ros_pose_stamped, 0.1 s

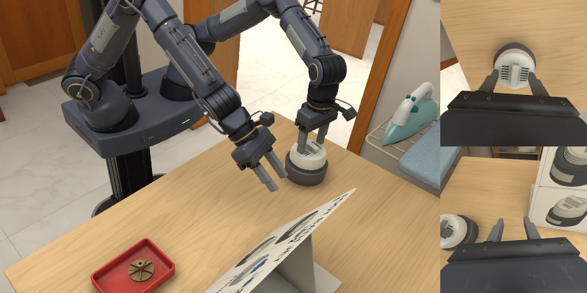R 645 -32 969, 68 19 -71, 27 -96 0, 44. L 600 166 948, 0 0 -100, -12 -99 0, 66. Base. Camera 1019 -581 1591, -56 54 -63, 68 74 3
right_pose: {position: {x: 0.6450, y: -0.0316, z: 0.9691}, orientation: {x: -0.914, y: -0.128, z: -0.380, w: 0.052}}
right_gripper: {position: 0.0435}
left_pose: {position: {x: 0.5999, y: 0.1659, z: 0.9475}, orientation: {x: -0.998, y: 0.059, z: -0.002, w: 0.002}}
left_gripper: {position: 0.0657}
base: {forward: 0.0000, left: 0.0000, turn_left: 0.000}

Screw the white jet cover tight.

right_pose: {position: {x: 0.6449, y: -0.0316, z: 0.9691}, orientation: {x: -0.914, y: -0.128, z: -0.380, w: 0.053}}
left_pose: {position: {x: 0.6001, y: 0.1655, z: 0.9477}, orientation: {x: -0.993, y: -0.119, z: -0.001, w: 0.002}}
base: {forward: 0.0000, left: -0.0001, turn_left: 0.000}
